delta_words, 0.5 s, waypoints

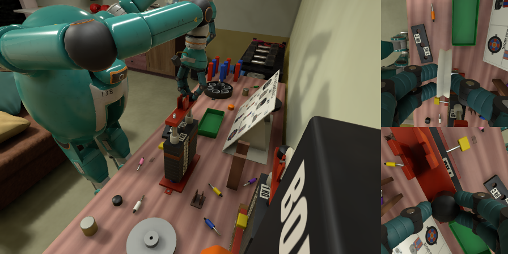R 13 312 606, -5 100 -6, -73 0 69, 21, tips 0 -21 145, 12 18 146, -12 18 145. L 49 211 824, -3 100 1, 92 3 -38, 9, tips 0 12 145, 12 -13 146, -12 -13 146. Base. Camera 623, 3 60 80, 100 -4 0

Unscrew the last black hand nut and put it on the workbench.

R right 1 away 1 tipaway 2 ccw 67 tipleft 6 close 14t500533482i500476489m500477491 L right 0 close 9t500485493i500512495m500511496 B500500500
